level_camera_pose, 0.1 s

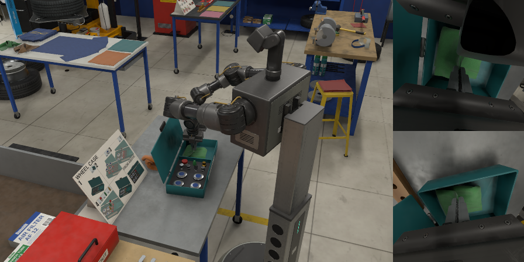R -19 1253 1832, -3 99 -17, 98 0 -19, 3. L -34 1252 1758, 3 98 17, 98 0 -20, 4. Base. Camera 2168, -1 54 84, 100 2 0
R495813708497599483598500481003 L492813689503598517598500480004 B500500500

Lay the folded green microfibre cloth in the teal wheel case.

R499816707497599483598500481000 L495816688503598517598500480001
